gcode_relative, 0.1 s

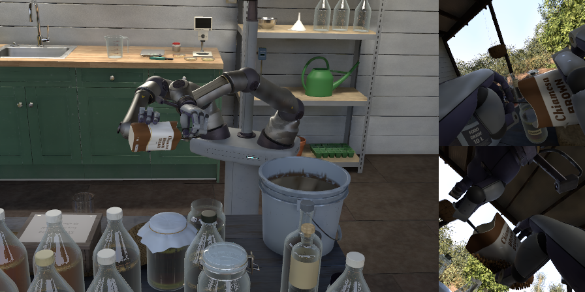R 816 -74 322, 92 38 -11, 4 17 98, 78, tips 18 1 137, 27 97 139, 5 93 138, -16 96 134. L 761 40 293, 59 20 -78, -45 -73 -52, 0, tips 18 -41 112, 24 -58 113, 6 -37 101, -11 -28 77. Camera 2185 616 856, -89 -30 -35, -33 94 3

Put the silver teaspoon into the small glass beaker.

T1 G91 G1 X0.0 Y-0.1 Z0.0 A0.0 B0.0 C0.0 S62.3
T2 G91 G1 X4.3 Y-5.1 Z-0.7
